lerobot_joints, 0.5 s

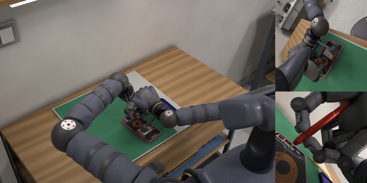R joints 67 15 -91 88 -21 -66 81, 681 37 835, 77 -5 -64, 62 31 73, 0, tips 35 65 102, 21 42 64, 5 40 64, -10 38 59, -22 38 55. L joints 96 35 -100 87 111 -63 -46, 556 108 844, 8 20 -98, 2 98 20, 0, tips 18 -36 107, 19 -57 107, 6 -45 63, -10 -43 56, -22 -42 51. Torso joints 561. Base. Camera -283 470 1796, 69 -31 -66, -39 -92 2
{"right_j1.pos": 67.5, "right_j2.pos": 15.0, "right_j3.pos": -91.2, "right_j4.pos": 87.7, "right_j5.pos": -20.6, "right_j6.pos": -65.6, "right_j7.pos": 81.2, "right_grip.pos": 0, "right_thumb_x.pos": 34.8, "right_thumb_y.pos": 65.1, "right_thumb_z.pos": 101.9, "right_index_x.pos": 20.7, "right_index_y.pos": 41.7, "right_index_z.pos": 63.9, "right_middle_x.pos": 5.4, "right_middle_y.pos": 40.0, "right_middle_z.pos": 64.2, "right_ring_x.pos": -9.9, "right_ring_y.pos": 38.0, "right_ring_z.pos": 59.0, "right_little_x.pos": -22.1, "right_little_y.pos": 37.8, "right_little_z.pos": 54.8, "left_j1.pos": 96.3, "left_j2.pos": 35.2, "left_j3.pos": -100.2, "left_j4.pos": 87.1, "left_j5.pos": 110.8, "left_j6.pos": -62.6, "left_j7.pos": -46.5, "left_grip.pos": 0, "left_thumb_x.pos": 18.0, "left_thumb_y.pos": -36.3, "left_thumb_z.pos": 106.9, "left_index_x.pos": 18.5, "left_index_y.pos": -56.8, "left_index_z.pos": 107.5, "left_middle_x.pos": 5.9, "left_middle_y.pos": -45.4, "left_middle_z.pos": 63.4, "left_ring_x.pos": -9.8, "left_ring_y.pos": -43.1, "left_ring_z.pos": 56.0, "left_little_x.pos": -21.9, "left_little_y.pos": -41.6, "left_little_z.pos": 50.7, "t1.pos": 560.6, "forward.pos": 0.0, "left.pos": 0.0, "turn_left.pos": 0.0}

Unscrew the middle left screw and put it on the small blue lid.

{"right_j1.pos": 67.5, "right_j2.pos": 14.9, "right_j3.pos": -91.2, "right_j4.pos": 87.7, "right_j5.pos": -20.4, "right_j6.pos": -65.6, "right_j7.pos": 81.2, "right_grip.pos": 0, "right_thumb_x.pos": 34.3, "right_thumb_y.pos": 65.5, "right_thumb_z.pos": 101.7, "right_index_x.pos": 20.6, "right_index_y.pos": 41.7, "right_index_z.pos": 64.5, "right_middle_x.pos": 5.4, "right_middle_y.pos": 39.7, "right_middle_z.pos": 64.3, "right_ring_x.pos": -9.9, "right_ring_y.pos": 38.0, "right_ring_z.pos": 58.9, "right_little_x.pos": -21.8, "right_little_y.pos": 37.4, "right_little_z.pos": 55.0, "left_j1.pos": 98.7, "left_j2.pos": 36.9, "left_j3.pos": -103.8, "left_j4.pos": 91.8, "left_j5.pos": 104.5, "left_j6.pos": -56.5, "left_j7.pos": -26.1, "left_grip.pos": 0, "left_thumb_x.pos": 18.0, "left_thumb_y.pos": -44.3, "left_thumb_z.pos": 101.9, "left_index_x.pos": 19.4, "left_index_y.pos": -51.3, "left_index_z.pos": 104.8, "left_middle_x.pos": 6.0, "left_middle_y.pos": -45.3, "left_middle_z.pos": 63.1, "left_ring_x.pos": -10.0, "left_ring_y.pos": -42.5, "left_ring_z.pos": 55.7, "left_little_x.pos": -21.6, "left_little_y.pos": -41.7, "left_little_z.pos": 50.6, "t1.pos": 559.7, "forward.pos": 0.0, "left.pos": 0.0, "turn_left.pos": 0.0}
